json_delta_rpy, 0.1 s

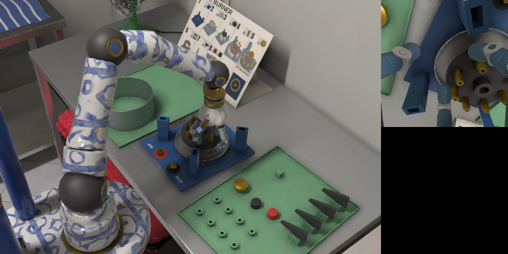R 507 79 139, -1 0 -100, 3 100 0, 60, tips 0 -38 147, 33 19 147, -33 19 146. Base. Camera -149 -734 1175, 42 59 -69, 82 -58 0

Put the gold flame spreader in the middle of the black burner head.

{"arm": {"position": {"x": 3.9, "y": -20.2, "z": -8.8}, "rotation": {"roll": 0.1, "pitch": 0.1, "yaw": 1.3}}}
